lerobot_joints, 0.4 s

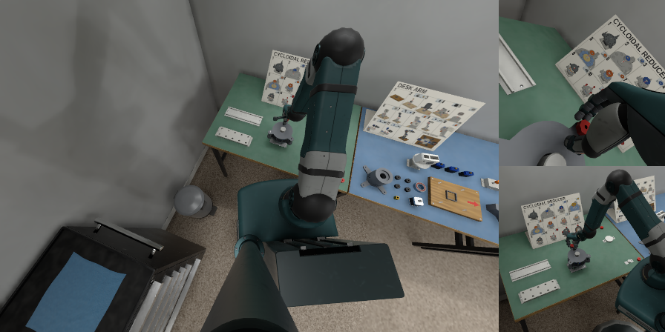R joints 10 50 116 -24 0, 574 -70 132, 1 0 -100, 99 -16 1, 33, tips 17 26 124, 21 69 125, 5 78 127. Torso joints 801. Base. Camera -5 171 926, 36 -2 -93, -7 -100 0
{"j1.pos": 9.5, "j2.pos": 49.9, "j3.pos": 116.4, "j4.pos": -23.9, "j5.pos": -0.2, "grip.pos": 34, "thumb_x.pos": 16.6, "thumb_y.pos": 25.5, "thumb_z.pos": 124.4, "index_x.pos": 21.1, "index_y.pos": 69.2, "index_z.pos": 125.4, "middle_x.pos": 4.9, "middle_y.pos": 78.0, "middle_z.pos": 127.0, "t1.pos": 801.0, "forward.pos": 0.0, "left.pos": 0.0, "turn_left.pos": 0.0}

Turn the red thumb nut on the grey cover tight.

{"j1.pos": 12.7, "j2.pos": 51.7, "j3.pos": 111.1, "j4.pos": -19.8, "j5.pos": -0.4, "grip.pos": 30, "thumb_x.pos": 15.4, "thumb_y.pos": 24.5, "thumb_z.pos": 124.4, "index_x.pos": 21.2, "index_y.pos": 68.8, "index_z.pos": 125.5, "middle_x.pos": 3.9, "middle_y.pos": 67.0, "middle_z.pos": 125.0, "t1.pos": 800.9, "forward.pos": -0.1, "left.pos": 0.0, "turn_left.pos": -0.1}
